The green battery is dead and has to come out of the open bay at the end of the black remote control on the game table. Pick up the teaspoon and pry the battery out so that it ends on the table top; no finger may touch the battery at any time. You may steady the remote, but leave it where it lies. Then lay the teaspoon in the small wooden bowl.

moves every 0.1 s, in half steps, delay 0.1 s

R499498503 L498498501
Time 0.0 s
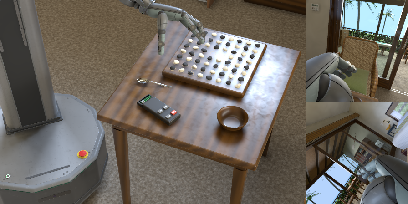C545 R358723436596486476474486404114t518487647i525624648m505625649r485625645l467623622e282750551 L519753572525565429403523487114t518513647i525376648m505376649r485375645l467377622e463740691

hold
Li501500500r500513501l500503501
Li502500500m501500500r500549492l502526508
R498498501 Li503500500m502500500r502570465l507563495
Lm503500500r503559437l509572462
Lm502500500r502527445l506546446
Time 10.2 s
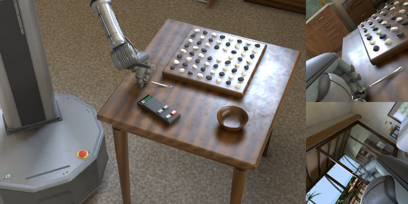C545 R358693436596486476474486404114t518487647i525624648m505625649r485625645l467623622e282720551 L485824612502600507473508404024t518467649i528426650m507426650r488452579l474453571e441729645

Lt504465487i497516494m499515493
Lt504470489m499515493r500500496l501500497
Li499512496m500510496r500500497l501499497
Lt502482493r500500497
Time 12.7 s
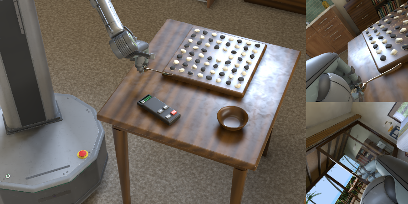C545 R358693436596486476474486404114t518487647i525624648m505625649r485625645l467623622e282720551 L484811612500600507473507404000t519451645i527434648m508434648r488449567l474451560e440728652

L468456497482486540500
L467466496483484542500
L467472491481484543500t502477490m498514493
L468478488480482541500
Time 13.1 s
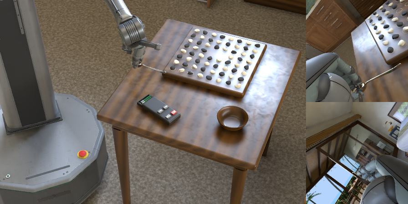C545 R358693436596486476474486404114t518487647i525624648m505625649r485625645l467623622e282720551 L478804611479598497481493402000t519451645i527434648m508434648r488449567l474451560e447726659

L469480486480482541500
L472480484480480541500
L473480481480478541500
L475476477479478540500
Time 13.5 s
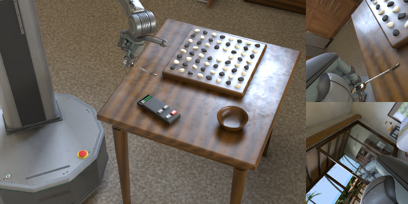C545 R358693436596486476474486404114t518487647i525624648m505625649r485625645l467623622e282720551 L472800608458589483495479402000t519452646i527433648m506434648r488449567l474451560e456724663

L479472475479478540500
L484470472478478538500
L489470469480476537500
L494470466480476537500
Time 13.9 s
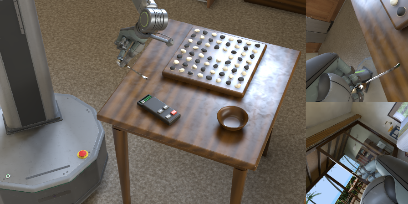C545 R358693436596486476474486404114t518487647i525624648m505625649r485625645l467623622e282720551 L468796603443575467513469406000t519452646i527433648m506434648r488449567l474451560e464720666

L498472464478474538500
L504480463478474538500
L508492461477472536500
L516504459478472534500
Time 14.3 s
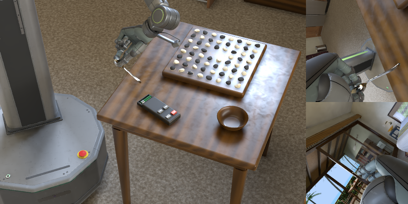C545 R358693436596486476474486404114t518487647i525624648m505625649r485625645l467623622e282720551 L467791596435557451533463413000t519452646i527433648m506434648r488449567l474451560e472717667

L519512461479474533500
L517516469488482523500
L513520479495490515500
L506520487501496506500t501477490m500513493
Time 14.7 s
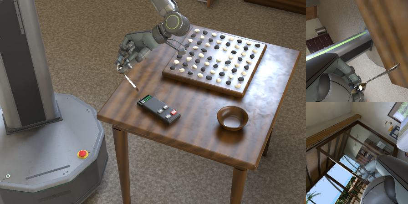C545 R358693436596486476474486404114t518487647i525624648m505625649r485625645l467623622e282720551 L469791589434538435552462424000t519452646i527433648m506434648r488449567l474451560e476717662

L504520491502500503500
L501514495503500501500
L501506497
hold
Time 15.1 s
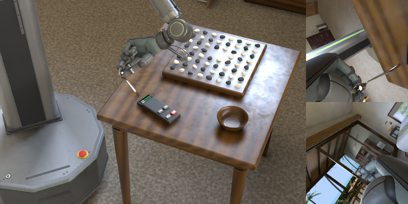C545 R358693436596486476474486404114t518487647i525624648m505625649r485625645l467623622e282720551 L471794586433536435555464424000t519452646i527434648m506434648r488449567l474451560e477718657

hold
L501508502499498498500
L501518502496498498500
L501516502
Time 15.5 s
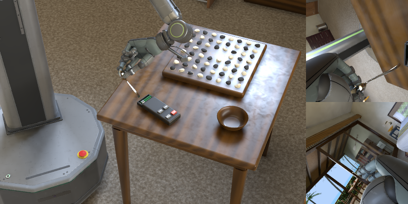C545 R358693436596486476474486404114t518487647i525624648m505625649r485625645l467623622e282720551 L471796586434537434555464425000t519452646i527434648m506434648r488449567l474451560e477718657

hold
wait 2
L498500501
L499502498
L500506496499498498500
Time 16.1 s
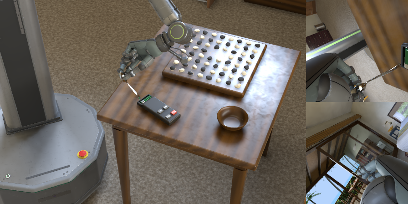C545 R358693436596486476474486404114t518487647i525624648m505625649r485625645l467623622e282720551 L471797586435536434555463425000t519452646i527434648m506434648r488449567l474451560e477718656

L500510496
L501512497
L500512500
L502512499
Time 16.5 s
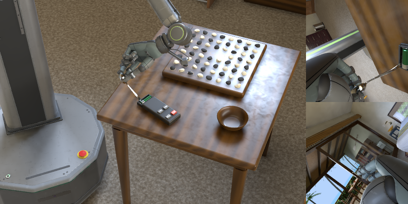C545 R358693436596486476474486404114t518487647i525624648m505625649r485625645l467623622e282720551 L471799585435536433556462426000t519452646i527434648m506434648r488449567l474451560e477719655

L500512500t500477490
L500512500502500499500
L500512500i499511495m501511494
L500512500
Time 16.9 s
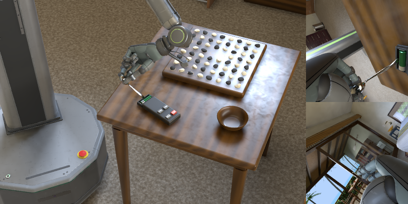C545 R358693436596486476474486404114t518487647i525624648m505625649r485625645l467623622e282720551 L471801585435536433556462426000t516452646i527436647m506436647r488449567l474451560e477719652

L500508500t504476489
hold
hold
hold
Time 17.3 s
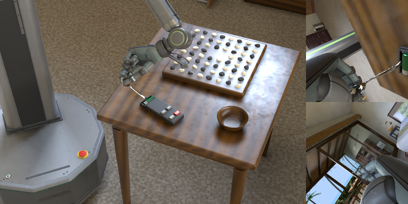C545 R358693436596486476474486404114t518487647i525624648m505625649r485625645l467623622e282720551 L472803585435537433556463426000t515452646i528437647m508435647r488449567l474451560e477719651

Lt506476489i498510496
hold
L499496503
L499488503
L500484500503504505500t506476489
L504484495507510512500
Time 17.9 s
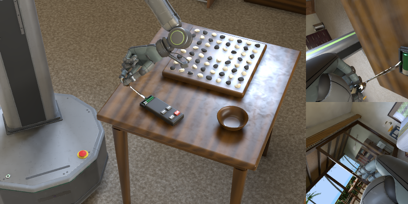C545 R358693436596486476474486404114t518487647i525624648m505625649r485625645l467623622e282720551 L472802585435537433555463426000t516452646i528436647m508435647r488449567l474451560e477719651

L509486488513516518500
L511486482516520521500
L510486481517522522500
L510488481517522522500t507475489
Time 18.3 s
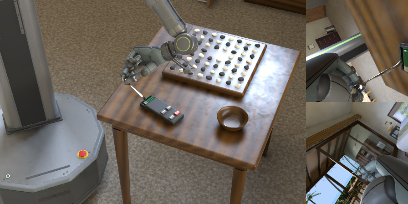C545 R358693436596486476474486404114t518487647i525624648m505625649r485625645l467623622e282720551 L473800583426535442552474419000t517452646i528436647m509435647r488449567l474451560e481719642

L505490485514518517500
L502492492
L499494498505504504500
hold
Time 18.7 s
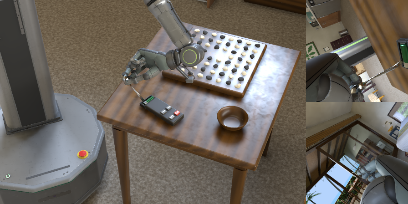C545 R358693436596486476474486404114t518487647i525624648m505625649r485625645l467623622e282720551 L474799581419531451546484413000t517452646i528436647m509435647r488449567l474451560e485716624

hold
L498498501
hold
Lt508475489m498513494
hold
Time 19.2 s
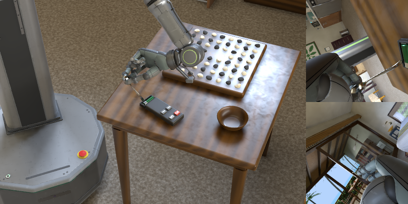C545 R358693436596486476474486404114t518487647i525624648m505625649r485625645l467623622e282720551 L474798582418531451546485413000t517452646i528436647m509435647r488449567l474451560e485716623

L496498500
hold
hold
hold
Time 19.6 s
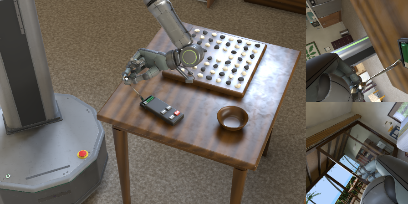C545 R358693436596486476474486404114t518487647i525624648m505625649r485625645l467623622e282720551 L473798581418531451546485413000t518452646i528436647m508435648r488449567l474451560e485716623

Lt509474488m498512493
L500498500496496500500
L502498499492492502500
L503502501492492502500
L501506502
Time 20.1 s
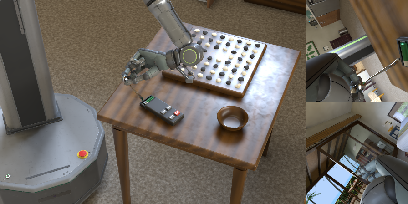C545 R358693436596486476474486404114t518487647i525624648m505625649r485625645l467623622e282720551 L474798581419530449549483414000t518452646i528436647m507435647r488449567l474451560e485716624

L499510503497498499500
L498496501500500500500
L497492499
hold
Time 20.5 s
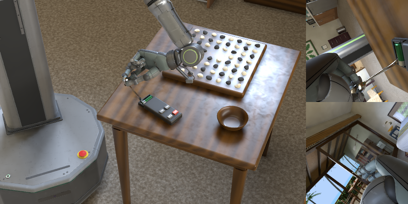C545 R358693436596486476474486404114t518487647i525624648m505625649r485625645l467623622e282720551 L474799581420529447550482415000t518452646i528436647m507436647r488449567l474451560e485716623

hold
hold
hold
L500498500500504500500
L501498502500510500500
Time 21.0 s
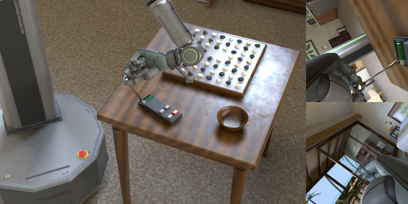C545 R358693436596486476474486404114t518487647i525624648m505625649r485625645l467623622e282720551 L474799581420529447550482415000t518452646i528436647m507436647r488449567l474451560e485716624

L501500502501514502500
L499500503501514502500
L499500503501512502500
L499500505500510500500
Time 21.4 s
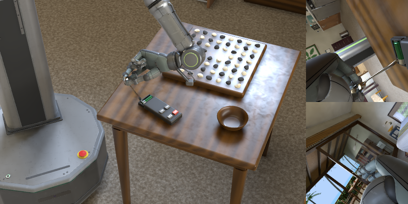C545 R358693436596486476474486404114t518487647i525624648m505625649r485625645l467623622e282720551 L474799581416528453544483412000t518452646i528436647m507436647r488449567l474451560e486715618

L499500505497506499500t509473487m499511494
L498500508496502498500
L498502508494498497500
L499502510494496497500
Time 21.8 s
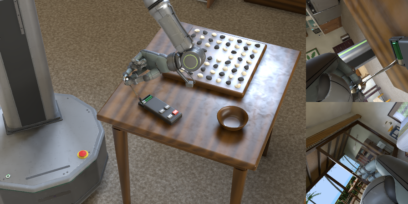C545 R358693436596486476474486404114t518487647i525624648m505625649r485625645l467623622e282720551 L474799582415528455541481411000t519452646i528436647m507436647r488449567l474451560e486714616

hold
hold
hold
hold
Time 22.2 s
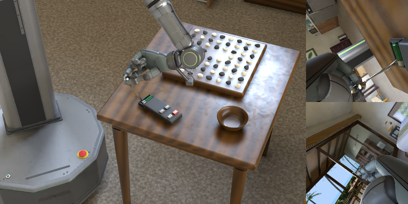C545 R358693436596486476474486404114t518487647i525624648m505625649r485625645l467623622e282720551 L474800583416527453542479412000t519452646i528436647m508435647r488449567l474451560e485715620

L494504506493496495500
L488510511486494487500
L479512512485492478500
L474512510489490472500
L470512504491488468500
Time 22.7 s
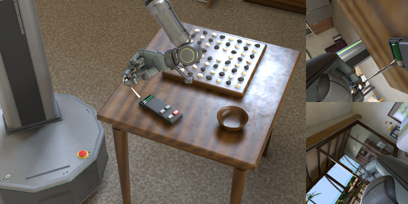C545 R358693436596486476474486404114t518487647i525624648m505625649r485625645l467623622e282720551 L473801583418529451543473414000t519452646i528436647m508435647r488449567l474451560e483718630

L468514500494488466500
L466516497493488465500
L466518497494488462500
L475512505490494474500t510473487
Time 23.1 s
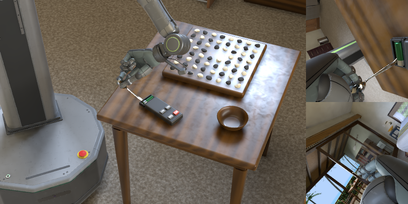C545 R358693436596486476474486404114t518487647i525624648m505625649r485625645l467623622e282720551 L468804583429543444541460418000t519452646i528436647m508435647r488449567l474451560e474721647

L494504517484504493500
L510496526478514510500
L519496533476518518500
L523496533475520521500
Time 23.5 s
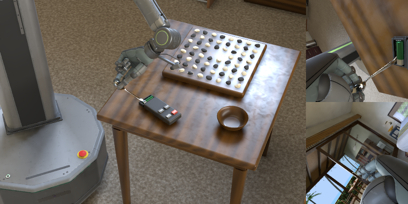C545 R358692436596486476474486404114t518487647i525624648m505625649r485625645l467623622e282720551 L466806585433545441536450421000t520452646i528436647m508435647r488449567l474451560e470721654

L524498534475522521500
L525498532475522521500
L527500531475522521500
L527502531477522520500
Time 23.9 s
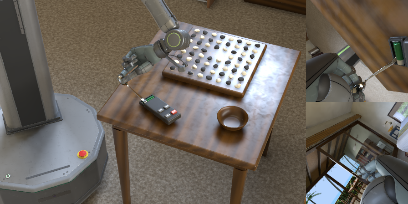C545 R358693436596486476474486404114t518487647i525624648m505625649r485625645l467623622e282720551 L469805590421528445533444425000t520452646i528436647m507435647r488449567l474451560e476720650

L528504528477522520500
L518504520484514512500
L501500502497500499500
L484498488509488488500
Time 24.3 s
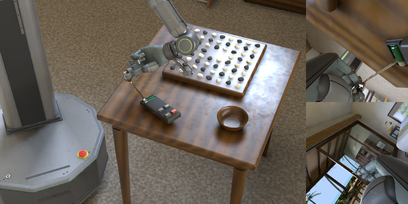C545 R358693436596486476474486404114t518487647i525624648m505625649r485625645l467623622e282720551 L473804595413512452532437429000t520452646i528436647m507435647r488449567l474451560e482718639

L473498481517482481500
L470498476518478478500
L469500474519478477500
L470500471519476477500
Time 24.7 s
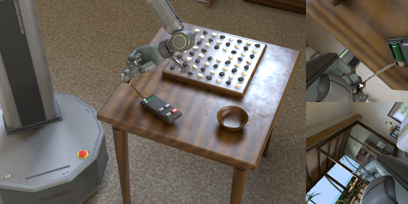C545 R358692436596486476474486404114t518487647i525624648m505625649r485625645l467623622e282720551 L470805593419523446531440427000t520452646i528436647m507435647r488449567l474451560e478719649

L471502470520476479500
L471504470520476479500
L474506471520476479500
L480506477513482483500
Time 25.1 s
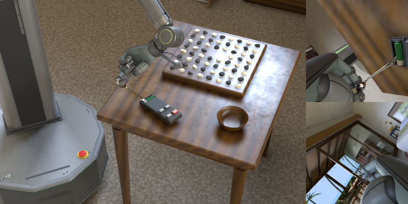C545 R358693436596486476474486404114t518487647i525624648m505625649r485625645l467623622e282720551 L466806587431540440533444424000t520452646i528436647m507435647r488449567l474451560e470721656

L495500499500496496500
L509496516487510510500
L519494528480520518500
L522494531477522520500
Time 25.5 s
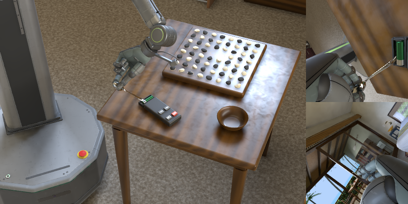C545 R358693436596486476474486404114t518487647i525624648m505625649r485625645l467623622e282720551 L464807585437547438535446424000t521452646i528436647m507435647r488449567l474451560e467722658

L525496532477524520500t507472486i497510496m499511494
L523498533479524519500
L526498529479524519500
L527500531479524519500
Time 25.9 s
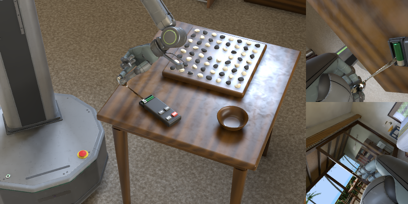C545 R358693436596486476474486404114t518487647i525624648m505625649r485625645l467623622e282720551 L468806591424530443531439427000t520452646i527436647m508435647r488449567l474451560e474720654

L529502530478524522500
L522502522484518516500
L504500507495506503500
L487498494507492492500
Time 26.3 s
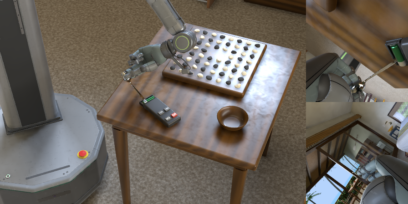C545 R358693436596486476474486404114t518487647i525624648m505625649r485625645l467623622e282720551 L472805596414513451529433431000t520452646i527436647m508435647r488449567l474451560e481718644

L478498485513484483500
L473498481515480482500
L474498478517480481500
L476498479514480485500
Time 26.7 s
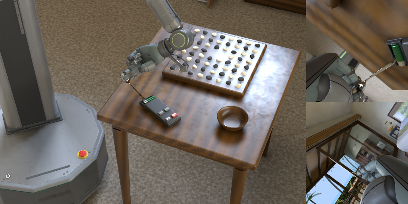C545 R358692436596486476474486404114t518487647i525624648m505625649r485625645l467623622e282720551 L470806594418522447529435430000t520452646i527436647m508435647r488449567l474451560e477719651

hold
hold
Lt506473487
hold
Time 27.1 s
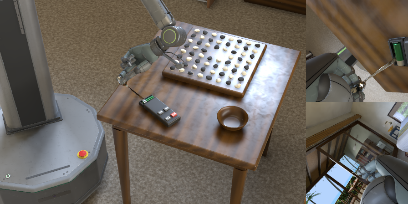C545 R358693436596486476474486404114t518487647i525624648m505625649r485625645l467623622e282720551 L468806591425531442530438428000t520451646i527436647m508435647r488449567l474451560e473720656

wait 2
L502502508492506502500
L505506518483510503500
L511508524478514506500
L512510525475516505500
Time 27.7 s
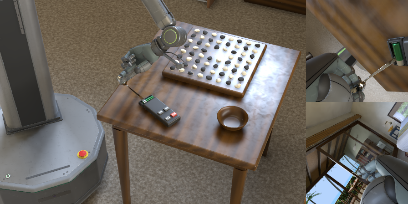C545 R358693436596486476474486404114t518487647i525624648m505625649r485625645l467623622e282720551 L468806592423528442529435430000t520452646i527436647m508435647r488449567l474451560e473720656

L514510524475516505500
L512512525475516505500
L513510523477516504500
L513510523477518504500t506473487i499509497
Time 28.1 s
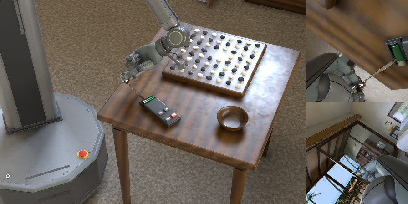C545 R358693436596486476474486404114t518487647i525624648m505625649r485625645l467623622e282720551 L470808596417517446525426438000t520452646i527436647m508435647r488449567l474451560e476719653

L515510522479518503500
L514510520480518502500
L513510518481518504500
L510512517480516502500
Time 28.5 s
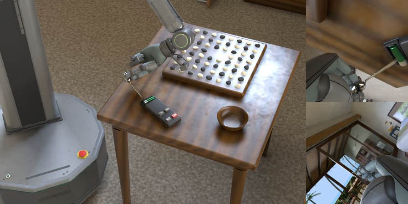C545 R358693436596486476474486404114t518487647i525624648m505625649r485625645l467623622e282720551 L472809600412509453521419446000t519452646i527436648m508435648r488449567l474451560e479719648

L500514512484506493500
L487514505488494484500
L475514501490486478500
L471512498492482477500
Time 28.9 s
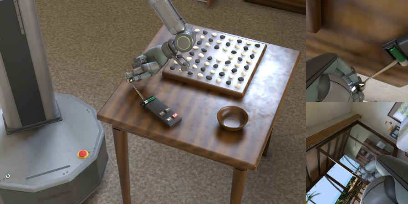C545 R358693436596486476474486404114t518487647i525624648m505625649r485625645l467623622e282720551 L473812602410507457516413453000t519452646i527436648m508434648r488449567l474451560e480718646

L478508499493486483500
L487504498
hold
hold
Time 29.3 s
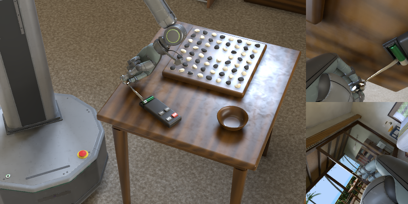C545 R358692436596486476474486404114t518487647i525624648m505625649r485625645l467623622e282720551 L469814602415514450510410458000t520452646i527436648m508435648r488449567l474451560e474719658

hold
hold
L504496500504502507500
L509492495508504514500
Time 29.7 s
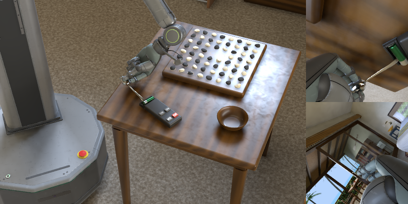C545 R358693436596486476474486404114t518487647i525624648m505625649r485625645l467623622e282720551 L469814601415514449510410458000t520452646i527436648m508435648r488449567l474451560e473719658

L514490492510506517500
L513490490510506517500
L508498493502504508500
L499506498495504496500
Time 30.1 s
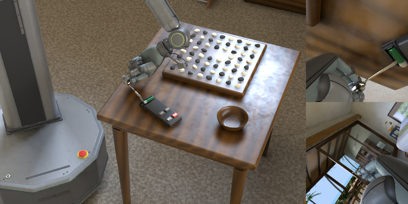C545 R358693436596486476474486404114t518487647i525624648m505625649r485625645l467623622e282720551 L471813600413509452516413454000t519452646i527436648m508434648r488449567l474451560e477719650

L494510501494506485500
L493508504499508478500
L495506503504510475500
L495504503506510474500
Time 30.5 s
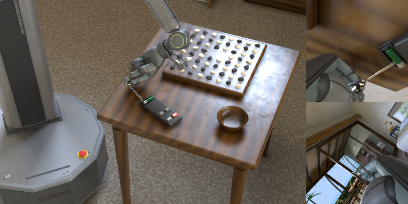C545 R358692436596486476474486404114t518487647i525624648m505625649r485625645l467623622e282720551 L471814600412513455510411455000t520451646i527436648m508434648r488449567l474451560e476719651

L497504502506512474500
L497504502506512474500
L497504502506512474500
L495506503506510474500
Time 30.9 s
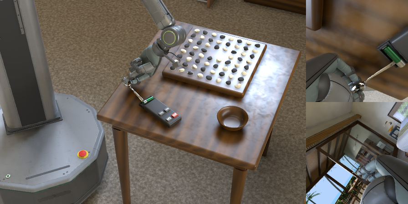C545 R358693436596486476474486404114t518487647i525624648m505625649r485625645l467623622e282720551 L470816601412528461493412452000t519451646i527436648m508434648r488449567l474451560e472720658

L495506503508510474500
L495506503508510474500
L495504503508510474500
L496504500507510473500
